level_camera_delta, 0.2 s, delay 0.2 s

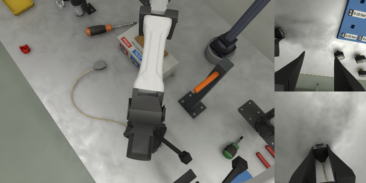R 83 673 85, 10 99 -10, -52 -3 -86, 32. L 165 573 -45, 0 100 0, 57 1 -82, 75. Camera 1487, 2 93 36, 100 -3 0

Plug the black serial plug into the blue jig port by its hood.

R498497522503493498490
